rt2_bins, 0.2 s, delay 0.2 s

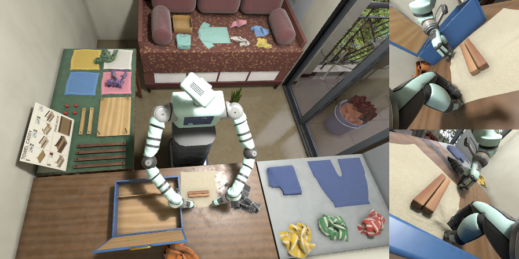R 563 -79 12, 0 0 -100, 26 96 0, 6, tips 13 27 104, 18 46 105, 3 46 105. L 564 110 14, 0 0 -100, -34 94 0, 3, tips 12 -30 105, 18 -46 106, 4 -46 105. Base. Camera 760 -206 1580, -44 13 -89, 10 99 9

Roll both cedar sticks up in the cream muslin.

0 128 128 128 128 128 128 255 128 131 128 128 126 128 128 126 128 128 128 128 128 128 128 255 128 127 128 128 130 127 128 128 128 128 128 128
